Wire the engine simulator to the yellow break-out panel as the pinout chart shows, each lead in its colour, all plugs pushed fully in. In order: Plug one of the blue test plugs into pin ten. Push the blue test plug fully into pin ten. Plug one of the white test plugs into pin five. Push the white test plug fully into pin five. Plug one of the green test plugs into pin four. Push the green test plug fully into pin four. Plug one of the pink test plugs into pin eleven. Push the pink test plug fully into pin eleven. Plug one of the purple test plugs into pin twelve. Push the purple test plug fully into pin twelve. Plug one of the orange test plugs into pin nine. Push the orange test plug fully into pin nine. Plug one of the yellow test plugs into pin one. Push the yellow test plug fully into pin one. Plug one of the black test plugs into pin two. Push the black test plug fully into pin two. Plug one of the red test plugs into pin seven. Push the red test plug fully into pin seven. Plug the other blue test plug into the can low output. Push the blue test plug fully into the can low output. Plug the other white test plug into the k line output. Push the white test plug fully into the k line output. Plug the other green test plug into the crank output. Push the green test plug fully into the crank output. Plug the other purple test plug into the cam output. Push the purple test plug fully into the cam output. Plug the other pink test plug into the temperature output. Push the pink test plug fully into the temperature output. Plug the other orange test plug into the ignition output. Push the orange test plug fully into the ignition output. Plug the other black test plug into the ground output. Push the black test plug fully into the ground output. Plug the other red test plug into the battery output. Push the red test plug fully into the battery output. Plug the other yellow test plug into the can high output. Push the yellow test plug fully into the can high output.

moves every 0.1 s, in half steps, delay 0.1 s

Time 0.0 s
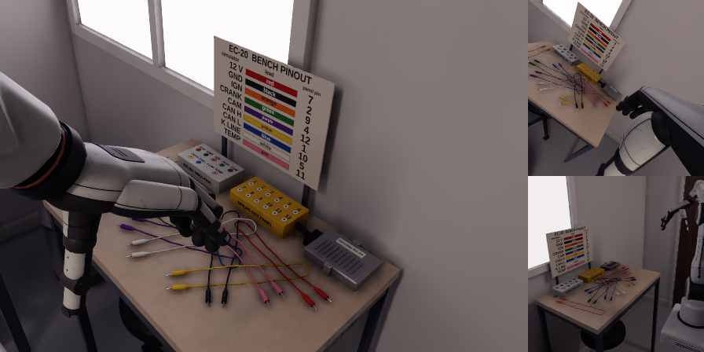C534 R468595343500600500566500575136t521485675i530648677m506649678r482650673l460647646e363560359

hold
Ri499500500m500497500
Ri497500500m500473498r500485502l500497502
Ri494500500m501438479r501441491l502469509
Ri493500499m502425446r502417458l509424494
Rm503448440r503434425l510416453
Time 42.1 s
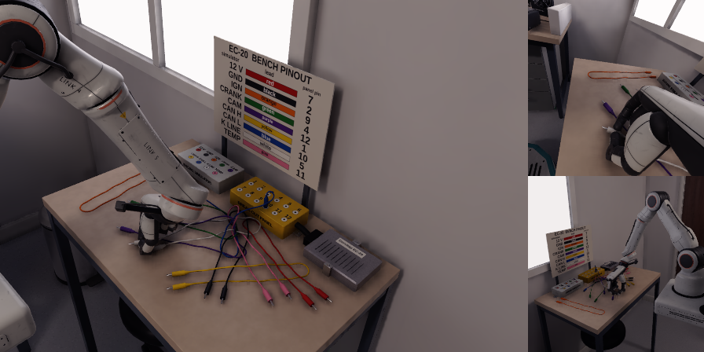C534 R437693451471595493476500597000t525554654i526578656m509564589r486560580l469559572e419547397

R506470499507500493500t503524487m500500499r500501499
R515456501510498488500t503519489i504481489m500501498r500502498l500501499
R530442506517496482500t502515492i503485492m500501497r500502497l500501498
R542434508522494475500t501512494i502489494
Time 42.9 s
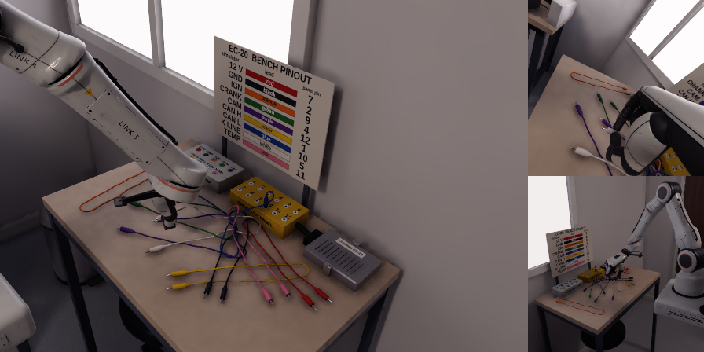C534 R457670457505597522465481592000t524554655i526578657m509565588r485561578l468560571e408536386

R594446523530488454500t503520489i504481488
R592452525529488452500t503522487i501479487
R599462528527490448500t505525486i499478486
R603472527525492448500t505525485i503476484
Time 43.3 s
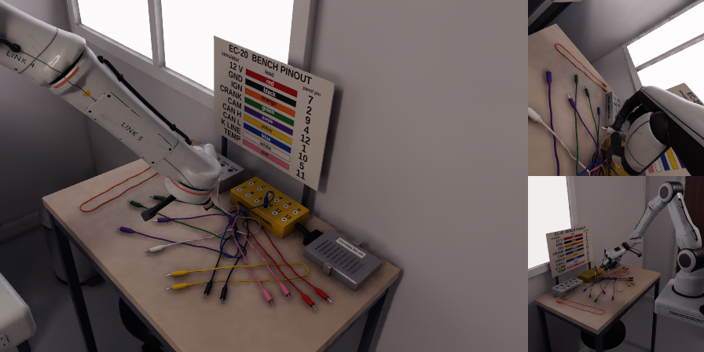C534 R479659464535583544450477583000t524554654i526578657m509564589r486561579l469559572e410537384

R607486528521494449500i505476484
R610496530518494448500
R610504534516496446500
R604508533514498448500
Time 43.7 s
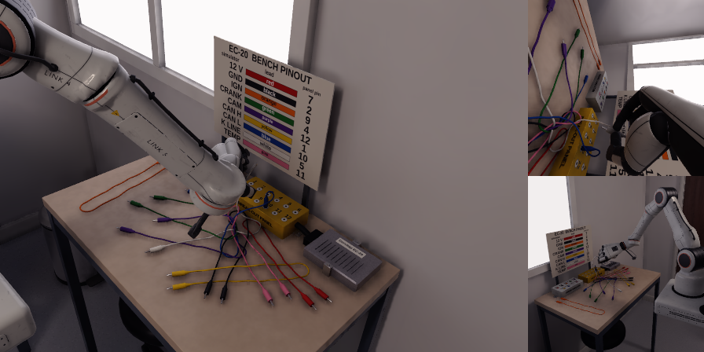C534 R505656472560557556439488578000t524554654i527578657m509564589r486561579l469559572e422545387

R594512533514498455500
R584518533511498461500
R565522528507500472500
R543522522504500481500
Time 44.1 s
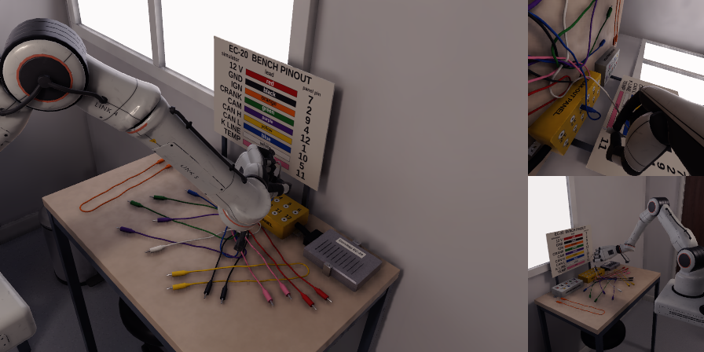C534 R524658480572534561435499576000t524554654i527578657m509564589r486561579l469559572e433558391

R523518516502500489500
R512514510501500496500
hold
Rt505522488i504479486
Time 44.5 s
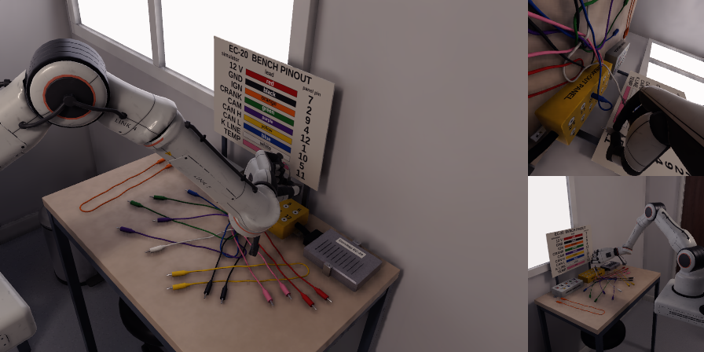C534 R528661482573530561435502576000t524554654i527578657m509564589r486561579l469559572e436562393

Rt504518491i503483490m500501498r499501498l500501499
Rt503513493i502487492
Rt502512494i503488493r500501499
R498504500502500500500m500500501r500500501l501500501
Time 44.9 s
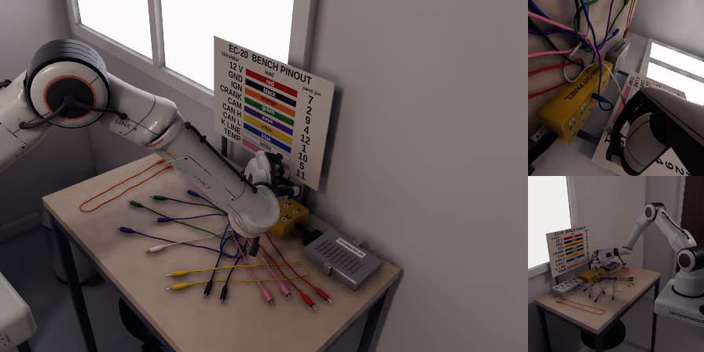C534 R528661482573530561435502576000t524554655i526578657m509565587r485562577l468560571e436562393

R498512498
R498522498504500499500
R498528498504500499500
R496534499504500501500t502514493i501486492m500499501l501499501
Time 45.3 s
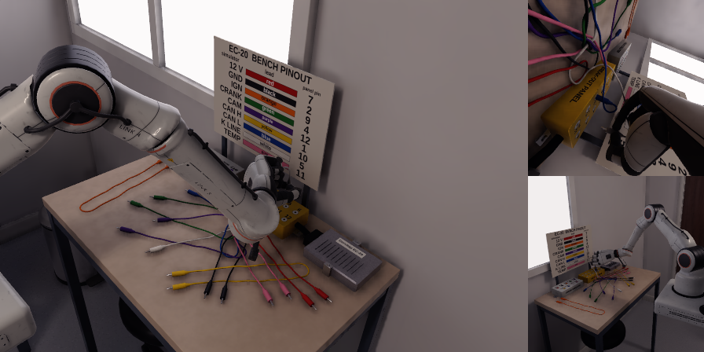C534 R528665482573528562435500576000t524554655i528578657m509565588r486562579l468560571e438566394

R496532499t502513494i501488493
R498524498
R498512498
R498506498
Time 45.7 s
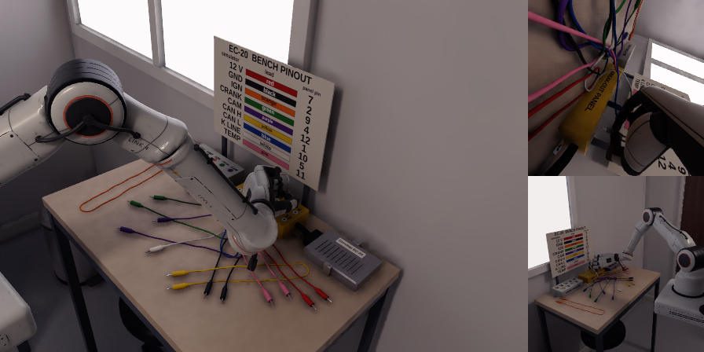C534 R528671482573528562435499576000t524554655i528578657m509564589r486562579l469559572e440570394

R498506500
R498506500
R498506500
R498506498
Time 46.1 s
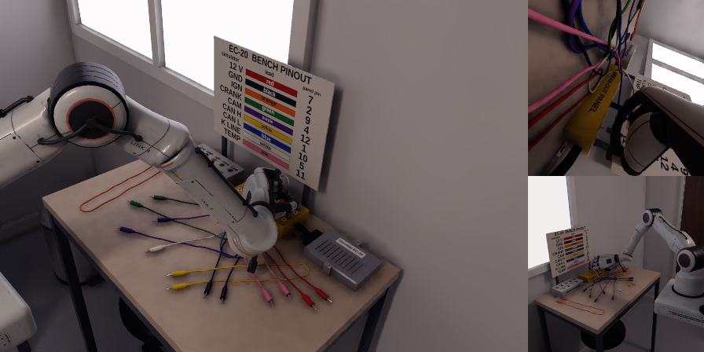C534 R528672482573528562435499576000t524554655i528578657m509564589r486562579l469559572e441571395

R498510500t502515492i501485491
R498510500t503518491i502483490
R496510501t504520489i503480488
R493510497t505523488i505478486
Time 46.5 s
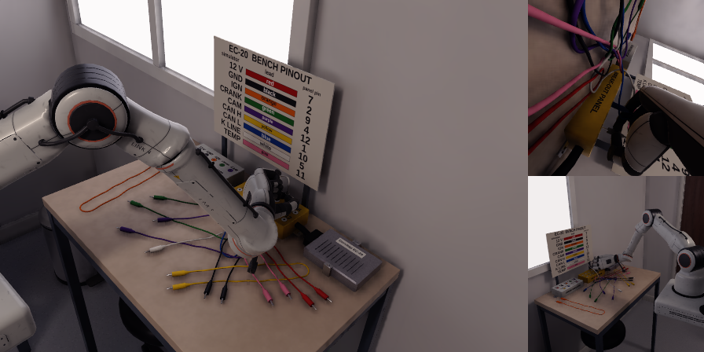C534 R528673483573528562435499576000t522554654i526578657m509564589r486562579l469559572e441572395

R495512495t506525486i505476484
R497514494t506526485i505475483
R499514496
hold
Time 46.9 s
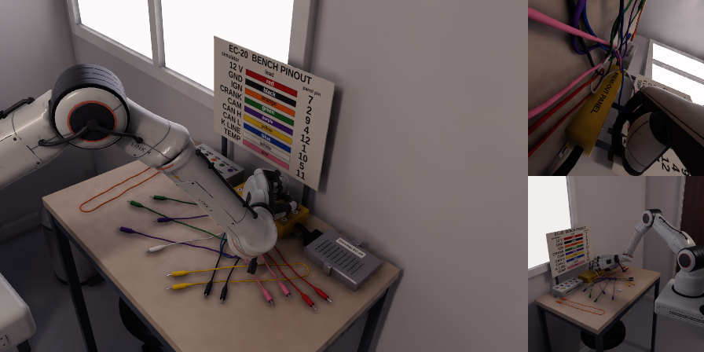C534 R528673482573528562435499576000t521555654i526579657m509564589r486562579l469559572e442572395

R498514498
hold
hold
R496512499
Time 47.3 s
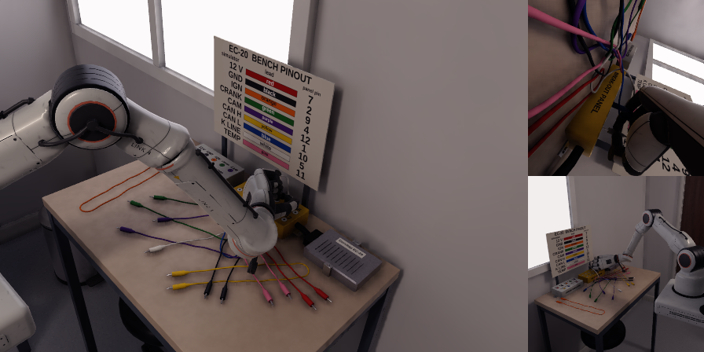C534 R528673482573528562435499576000t521555654i526579657m509564589r486562579l469559572e442572395

R498504498
R500494500
R498492502
R496494503502500498500
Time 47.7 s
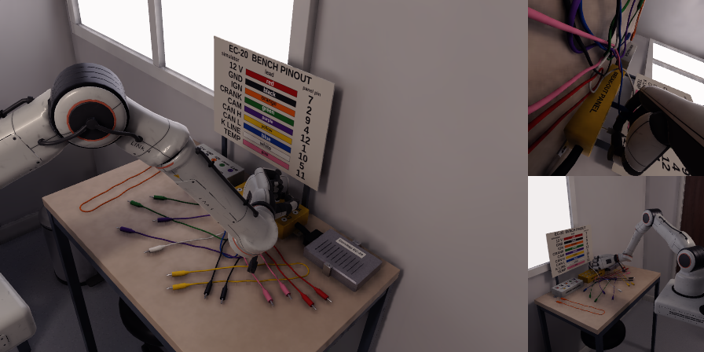C534 R528673482573529562435499576000t522554654i526578657m509564589r486562579l469559572e441571395

Rt505522488i504478486m500501499
R496498499t505518491i504481489m500501498r500501498l500501498
R498502500t504514493i502485492m500501497
R498504500t503512494i502487493m500500499r500500499l500500499
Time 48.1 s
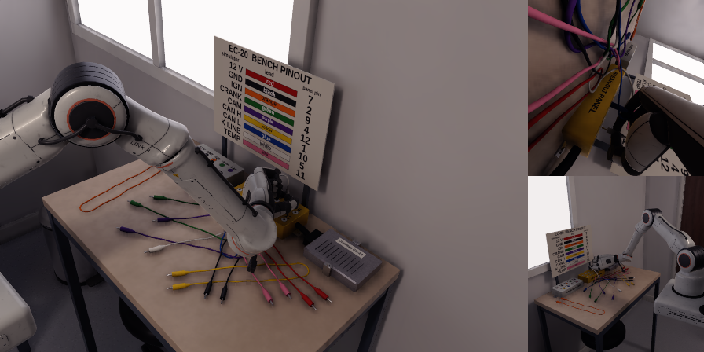C534 R527672483573528562435499576000t523554655i526578657m509565587r486562578l468560571e441571395

R498506498t503513494m500500501l501499501
R498506498
R500508500t503514493i503486492m500499502r500500501
R500508502t504517491i504483490l501500501
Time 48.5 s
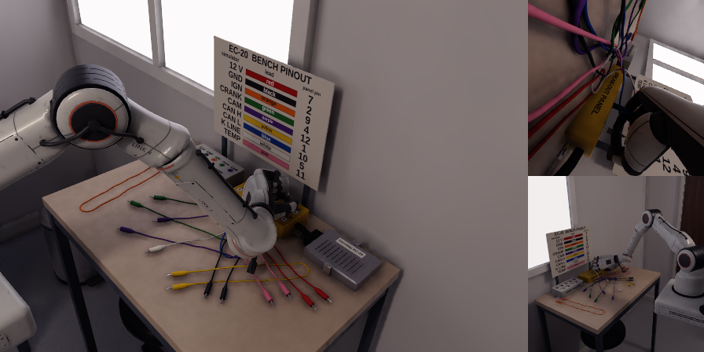C534 R528674483573527562435499576000t523554655i526578658m509564588r486562578l468560571e442572395

R496508501t504519490i504481488
R494510499t505522488i505479486
R495510497t505524487i505476485
R495512497t506526485i506474483
